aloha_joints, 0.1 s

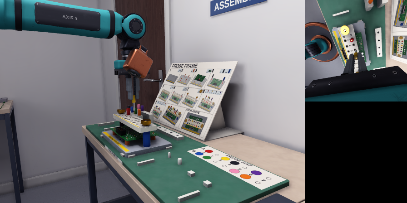R joints 2 -12 106 0 85 92, 538 -13 160, 0 0 -100, 100 -7 0, 11. Camera 178 -729 265, 51 84 -16, 85 -52 -3
[0.027, -0.202, 1.849, 0.002, 1.489, 1.609, 0.10]

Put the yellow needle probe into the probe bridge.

[0.038, -0.211, 1.862, -0.001, 1.486, 1.598, 0.00]
